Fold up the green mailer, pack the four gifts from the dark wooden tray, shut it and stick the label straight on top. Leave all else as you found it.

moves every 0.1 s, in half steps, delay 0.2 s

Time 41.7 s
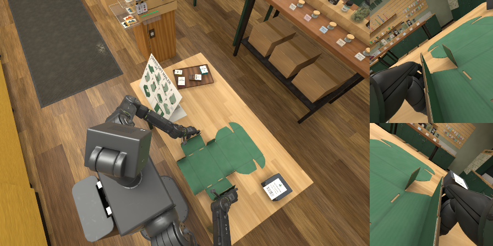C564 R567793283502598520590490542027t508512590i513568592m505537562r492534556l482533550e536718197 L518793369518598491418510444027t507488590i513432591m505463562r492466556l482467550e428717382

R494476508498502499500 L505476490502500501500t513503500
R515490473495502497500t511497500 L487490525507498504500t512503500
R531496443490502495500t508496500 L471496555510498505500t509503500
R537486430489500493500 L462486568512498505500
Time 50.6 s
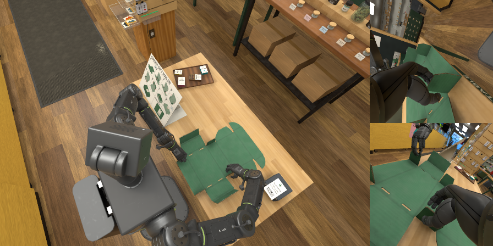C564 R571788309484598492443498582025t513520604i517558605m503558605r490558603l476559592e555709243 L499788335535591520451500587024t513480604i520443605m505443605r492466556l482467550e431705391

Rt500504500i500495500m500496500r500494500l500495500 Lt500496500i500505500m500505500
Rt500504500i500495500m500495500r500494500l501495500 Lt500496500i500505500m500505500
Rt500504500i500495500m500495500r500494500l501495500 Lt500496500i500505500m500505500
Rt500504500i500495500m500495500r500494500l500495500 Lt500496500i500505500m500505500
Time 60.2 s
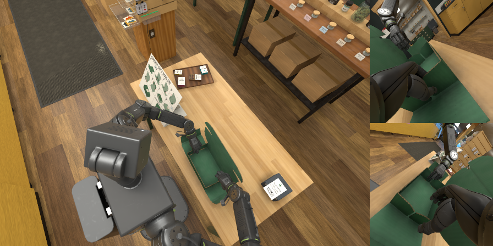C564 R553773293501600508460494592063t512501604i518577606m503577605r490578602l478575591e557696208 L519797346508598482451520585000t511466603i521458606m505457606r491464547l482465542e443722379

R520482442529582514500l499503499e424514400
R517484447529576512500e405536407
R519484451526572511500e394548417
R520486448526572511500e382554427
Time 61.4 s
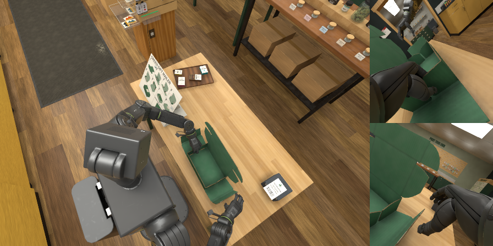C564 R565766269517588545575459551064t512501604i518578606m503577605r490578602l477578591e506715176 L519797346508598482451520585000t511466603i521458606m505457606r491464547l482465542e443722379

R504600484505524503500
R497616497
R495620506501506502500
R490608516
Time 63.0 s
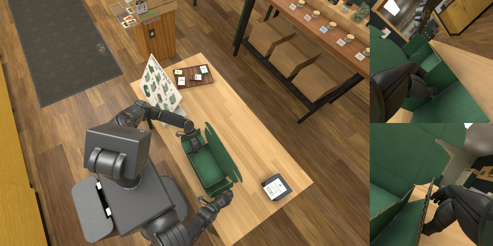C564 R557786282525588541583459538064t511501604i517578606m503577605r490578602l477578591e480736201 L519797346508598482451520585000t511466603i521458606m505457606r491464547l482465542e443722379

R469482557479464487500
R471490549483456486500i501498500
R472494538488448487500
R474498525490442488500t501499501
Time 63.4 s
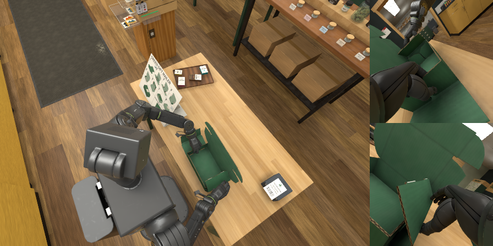C564 R553782291525590535572459555064t513502604i517579605m503577605r490578602l477578591e486736200 L519797346508598482451520585000t511466603i521458606m505457606r491464547l482465542e443722379

R476502516491438490500i501498500
R478502511493436492500
R480504508494436495500t503499500
R481504506495436497500t503505500i500497500m500498500r500494500l500496501
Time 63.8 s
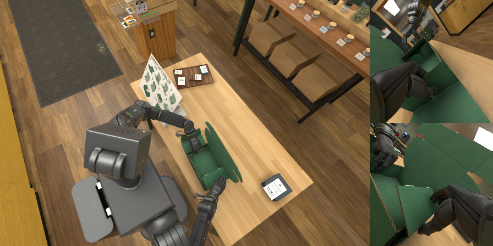C564 R548782295520591537548458577065t511500605i517578605m503577605r490578602l477578591e502732194 L519797346508598482451520585000t511466603i521458606m505456606r491464547l482465542e443722379

R482502503494436500500t503511501i500495501m500497500
R484502501494436502500t503516501i500493501m500496500
R485502500494436502500t503512501i500496501m500498500
R488502502496436501500t503508501i500498500r500498500l499501499
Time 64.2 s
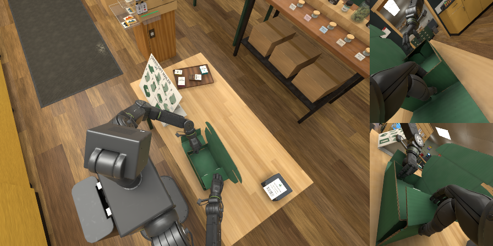C564 R545782296509592539517460590062t510500604i517575606m503575605r490573602l478572592e525722192 L519797346508598482451520585000t511466603i521458606m505456606r491464547l482465542e443722379

R490502501496438501500t502503500l499501499
R494500500496454501500t502501500i500501500l499501499 L494516502
R498500499496472501500t502500500i500502500m500501500l499502499
Ri500501500r499498500l499502499
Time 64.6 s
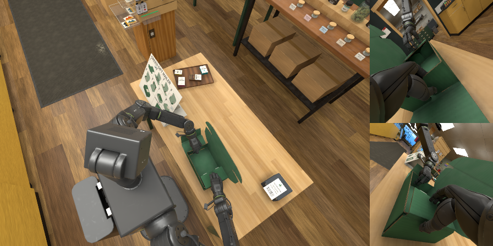C564 R542782296495592539486461591056t511505605i517573606m503574605r490571602l478570593e547707200 L519797346508598482451520585000t511466603i521458606m505456606r491464547l482465542e443722379

Rt501499500l499502499
Rt501498500i500502500m500502500r500507500l499510497
Ri500503500m500502500
R499500502498498501500t500499499i500500499m500498500r500497500l499503499
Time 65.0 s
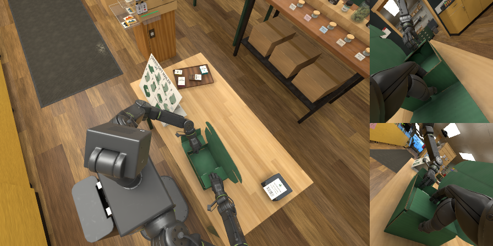C564 R542782296492593537479462590057t512504605i517574606m503575605r489570602l478569593e554701205 L519797346508598482451520585000t511466603i521458606m505456606r491464547l482465542e442722379

R495506504491498498500t500501499i500498499m500495500r500495500l500495500
R491514505484496496500t500502499l500496501
R487522506477494494500t500505500i500494500m500495500r500495500l500495500
R487524506473494494500t500506500i500494500m500495500r500495500l500496500
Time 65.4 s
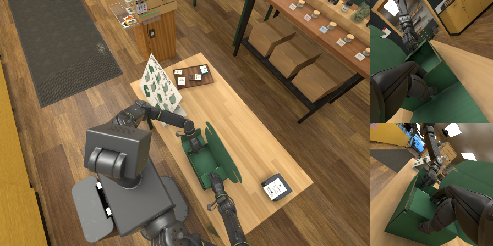C564 R542783296492593535478464591057t513504604i517574605m503574605r489570602l477572592e554701206 L519797346508598482451520585000t511466603i521458606m505456606r491464547l482465542e443722379

R489526503473494494500t500501500i500494500m500495500r500495500
R492526502475496493500i500495500m500495500r500495500l500496500
R496528499477498494500i500495500m500501500r500500501l500496500
R499528496477500494500i500495500r500501500l500496500
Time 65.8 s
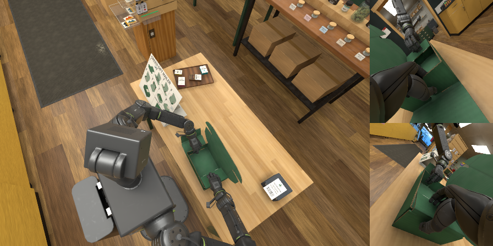C564 R540787296494597522474477594051t512505604i517568605m503570605r489566602l477568592e558698212 L519797346508598482451520585000t511466603i521458606m505456606r491464547l482465542e443722379

R500526494479500494500i500495500l500496500
R502524493482500495500t500504500i501500500m500498500r500499500l500499500
R503522491484500496500t501510500i500498500m500496500r500499500
R503520491486500496500
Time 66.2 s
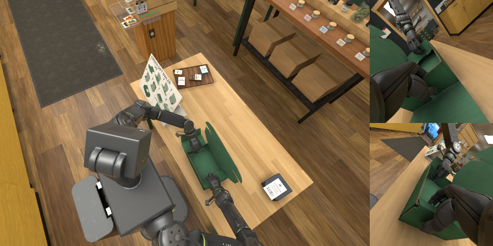C564 R540791295497599511473489596049t512505604i517563605m503571605r489566602l477563592e561697219 L519797346508598482451520585000t511466603i521458606m505456606r491464547l482465542e443722379

R503518491489500497500t500508500i500496500m500496500r500499500l500499500
R502518491491500497500t500506500i500495500m500496500l500497500
R503516489493500498500t500505500i500494500m500496500l500496500
R503514489493500498500t500505499i500494499m500496499l500498500
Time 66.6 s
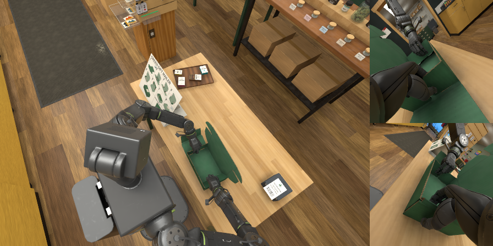C564 R541794294499600504473496596036t513515604i517562605m503566605r489566602l477563592e562695223 L519797346509598482451520585000t511466603i521458606m505456606r491464547l482465542e442722379

R503512489t500504499i500494499m500496499r500499500l499500500
R503512489t500505499i500494499m500496500r500499500
R503510491t500505499i500494499m500496500
R503510491499500502500t500505499i500493499r500498500l500499500
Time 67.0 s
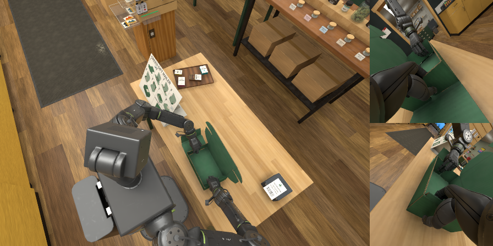C564 R541796292500600501473499596027t513521603i517558605m503562604r489565602l477562592e562695224 L519797346509598482451520585000t511466603i521458606m505456606r491464547l482465542e442722379

R504514493502500508500t500506499i500492499m500496499
R505520494506500513500t500506499i500491498m501495499r500498500
R507524494507502517500t500505499r500498500
R507524494507502515500t500504499i500492498m500496499
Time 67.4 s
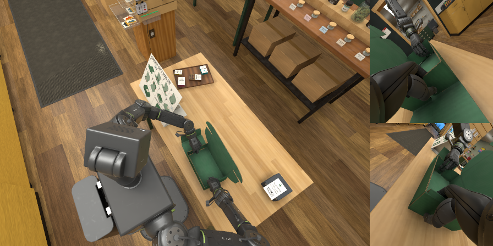C564 R541797292498600501473498596018t513527602i517556605m503559605r489563602l477562592e562696224 L519797346509598482451520585000t511466603i521458606m505456606r491464547l482465542e442722379

R507526494503502511500t500504499i500493499m500496500r500498500
R506530492i500493499
R506534492r500498500
R507538489t501506499i499494499m500497500
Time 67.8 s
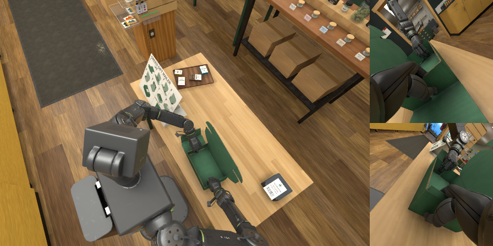C564 R541798292493600505472494596014t513527602i518552604m503556604r489561602l476562592e561697225 L518797346509598482451520585000t511466603i521458606m505456606r491464547l482465542e443722379

R507538489t501507499i499494499r500498500
hold
Rt501509498i500495499m500498500r500498500
hold
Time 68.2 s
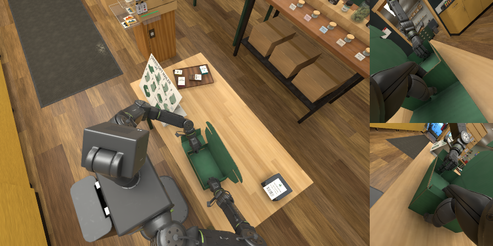C564 R542799293495600505472493596012t513526603i517549604m504553604r489559602l476561592e561698225 L518797346509598482451520585000t511466603i521458606m505456606r491464547l482465542e443722379

R505524488t501510498i500496499m500498500r500498500
hold
Rt501510497r500498500
hold
Rr500498500
hold
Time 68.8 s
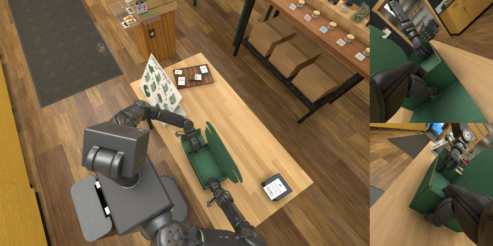C564 R542800292495600504471494596009t512527603i517547605m504551604r490556602l476562592e561699226 L518797346509598482451520585000t511466603i521458606m505456606r491464547l482465542e443722379

Rr500498499
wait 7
R505526490t501507498i500497499
R503526491t500502500i500499500
R503528491t500499500i500501500m500501500r500501500l500501500
Rt500499500i500502500m500502500r500502500l500502500
R502530491t500499500i500503500m500503500r500503500l500503500
R502530491t500499500m500503500r500502500
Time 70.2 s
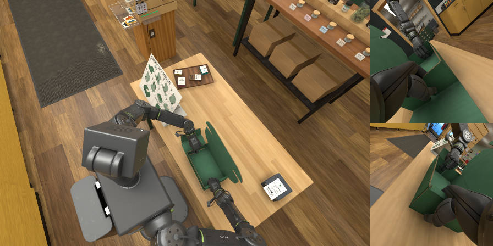C564 R542801293495600505472494596011t512525604i517547605m504551604r490553601l476562592e561699226 L518797346509598482451520585000t511466603i521458606m505456606r491464547l482465542e443722379

R502530491r500501500l501502500
Rr500499500
hold
Rl502501500
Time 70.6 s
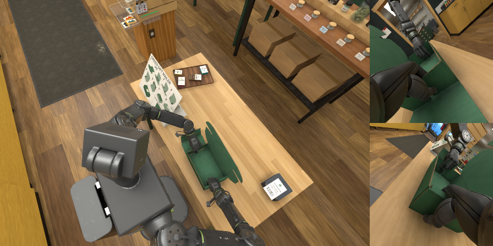C564 R542801293495600506472493596016t512523604i517550605m504554604r490556601l475564592e560700225 L518797346508598482451520585000t511466603i521458606m505456606r491464547l482465542e443722379

Rt501500499
Rl502501500
hold
R501530489
hold
R499532490t500501500l501500500
hold
R499534490
Rl501499500
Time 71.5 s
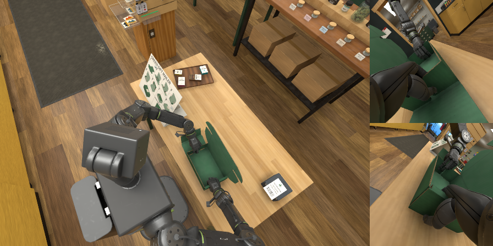C564 R542801293495600507473492596017t512522603i517550605m504554604r490555601l476566592e560701225 L518797346508598482451520585000t511466603i521458606m505456606r491464547l482465542e443722379

Rt500502500
hold
Rl502500500
Rt500502500
hold
hold
R500534492
hold
R498534492
R498536492
Rt501503500l502501499
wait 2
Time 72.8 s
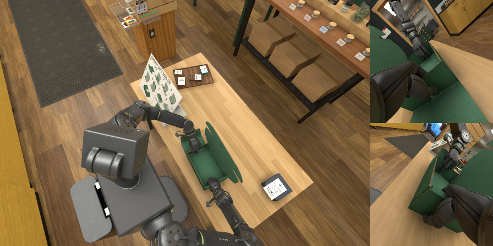C564 R541801293496600507473492596017t512522604i517550605m504554604r490555601l476565592e560701224 L518797346508598482451520585000t511466603i521458606m505456606r491464547l482465542e443722379

hold
R498536492
hold
Rl501500501
Rt500504499
hold
hold
R498538492
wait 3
R495538491
hold
Rt501505499
Rt501505498l502500499
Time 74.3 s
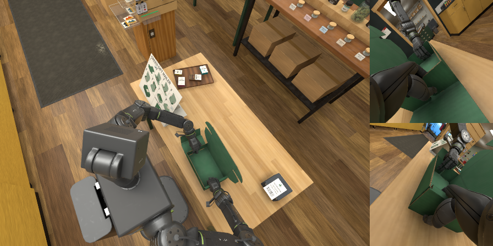C564 R541801293496600507473492596017t512522604i517550605m504554604r490555601l475565592e559701224 L518797346508598482451520585000t511466603i521458606m505456606r491464547l482465542e443722379

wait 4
Rl503501500
hold
hold
Rt500506499
Rl502501501
hold
hold
Rt501506499l502501500
hold
Rl501502500
hold
hold
Rl501500499
hold
Rl501499499
Rl503498499
hold
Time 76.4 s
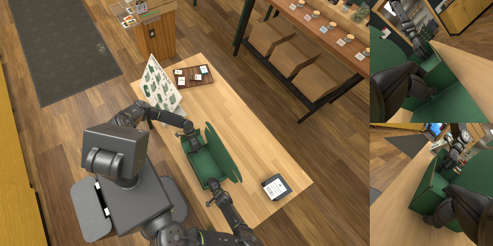C564 R541801293496600507473492596017t512523603i517550605m504554604r490555601l475566592e559701224 L518797346508598482451520585000t511466603i521458606m505456606r491464547l482465542e443722379

Rl503498500
Rl503499500
Rt501501501i500499501m500499501r500499501l502499500
R498534492t500498501i500497501m500497501r500497501l501500500
R498528492i500496501m500496501
R498524492i500494500m500495500r500495500l500501500
R498520492i500493499m500494500r500495500
